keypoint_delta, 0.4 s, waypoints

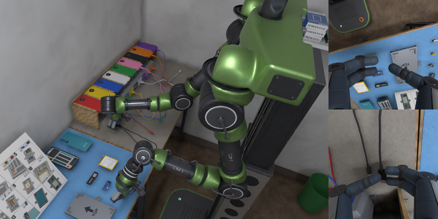R -170 1018 936, -6 100 6, -48 2 -88, 7, tips 0 -13 129, 12 12 130, -12 11 130. L -73 941 494, -7 100 2, -67 -3 -74, 18, tips 0 18 129, 12 -17 131, -12 -17 131. Base. Camera 1063, 6 68 73, 100 -9 0

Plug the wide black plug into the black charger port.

R599435518472498496483497506t500515490i500488494m500488494 L501500500502500503496499497t500500500i500501500m500500500 B500500500
